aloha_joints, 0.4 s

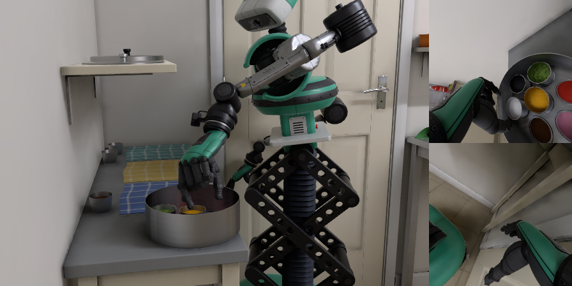R joints -47 12 5 122 17 -41 -11, 193 -256 604, -16 -4 -99, 97 17 -17, 96, tips 15 -12 123, 21 106 124, 4 106 125, -13 107 122, -28 104 102. L joints 67 137 -89 121 54 -44 56, 188 663 911, -21 18 -96, -65 -76 0, 39, tips 15 -10 124, 15 -84 125, 6 -43 74, -10 -40 66, -22 -39 59. Torso joints 237. Base. Camera 28 1522 1211, 15 -97 -21, -99 -15 -2
[1.163, 2.392, -1.547, 2.120, 0.939, -0.772, 0.970, 0.41, 0.015, -0.010, 0.124, 0.015, -0.084, 0.125, 0.006, -0.043, 0.074, -0.010, -0.040, 0.066, -0.022, -0.039, 0.059, -0.817, 0.210, 0.095, 2.123, 0.304, -0.709, -0.198, 1.00, 0.015, -0.012, 0.123, 0.021, 0.106, 0.124, 0.004, 0.106, 0.125, -0.013, 0.107, 0.122, -0.028, 0.104, 0.102, 0.237, 0.000, 0.000, 0.000]

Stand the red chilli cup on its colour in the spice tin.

[1.147, 2.416, -1.498, 2.127, 1.001, -0.785, 0.927, 0.41, 0.015, -0.009, 0.124, 0.015, -0.084, 0.125, 0.006, -0.044, 0.073, -0.010, -0.040, 0.066, -0.021, -0.039, 0.060, -0.817, 0.210, 0.095, 2.123, 0.305, -0.709, -0.198, 1.00, 0.015, -0.012, 0.123, 0.021, 0.106, 0.124, 0.004, 0.106, 0.125, -0.013, 0.107, 0.122, -0.028, 0.104, 0.102, 0.237, 0.000, 0.000, 0.000]
